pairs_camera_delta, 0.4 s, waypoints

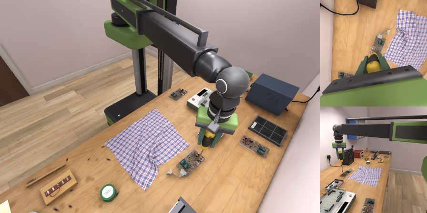R 163 125 546, -2 71 71, -96 -22 18, 33. Camera 646, 3 -71 -70

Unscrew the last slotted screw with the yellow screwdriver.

position x=-2 y=-1 z=+1 rotation rx=-1.5 ry=+39.5 rz=+39.0 grip=-10
